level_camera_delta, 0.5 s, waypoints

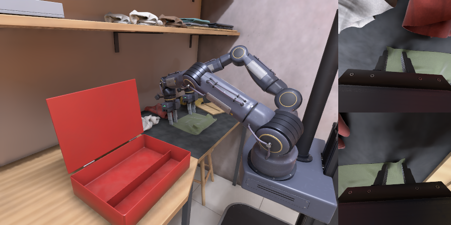R 159 456 1141, 16 98 -13, 62 0 78, 33. L 36 456 985, 16 98 -13, 62 0 79, 31. Base. Camera 471, 1 38 93, 100 -2 0

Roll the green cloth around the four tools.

R496503494500500500490 L505502505500501500491 B500499500
